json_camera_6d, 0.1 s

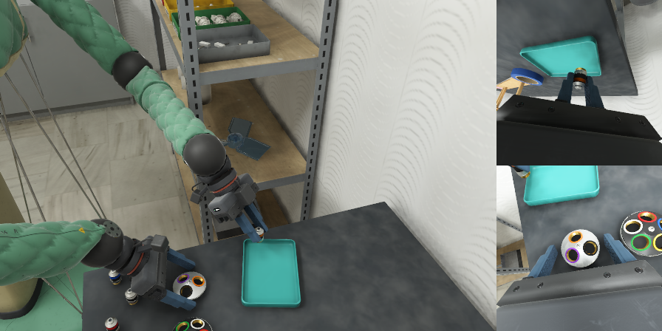R -125 247 821, 71 51 49, 12 60 -79, 88. L 22 146 864, 54 81 24, 50 -53 68, 22. Camera 717, 0 -79 -62
{"right": {"position": [-0.125, 0.247, 0.821], "rotation": [0.696, -0.618, -0.367, 0.119, 0.602, -0.789], "gripper": 0.088}, "left": {"position": [0.022, 0.146, 0.864], "rotation": [-0.678, 0.247, 0.692, 0.501, -0.533, 0.681], "gripper": 0.022}}

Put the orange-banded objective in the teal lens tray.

{"right": {"position": [-0.125, 0.247, 0.821], "rotation": [0.695, -0.619, -0.366, 0.119, 0.601, -0.790], "gripper": 0.089}, "left": {"position": [0.020, 0.149, 0.865], "rotation": [-0.676, 0.249, 0.694, 0.501, -0.535, 0.680], "gripper": 0.012}}
